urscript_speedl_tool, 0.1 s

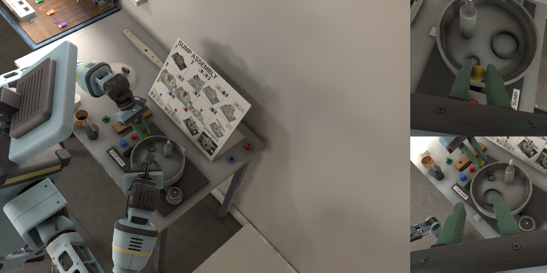R -62 1154 594, -9 64 76, 99 -1 12, 38. L -76 1306 814, 50 74 -45, -68 1 -74, 20. Base. Camera 2271, 10 84 53, 99 -12 0

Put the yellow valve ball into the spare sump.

speedl(in_tool([0.000, 0.000, 0.000, 0.00, 0.00, 0.00]), a=5) # right
rq_move(166) # right
speedl(in_tool([-0.008, -0.006, 0.140, 0.01, -0.02, -0.03]), a=5) # left
rq_move(255) # left
set_base([0.000, 0.000, 0.00])
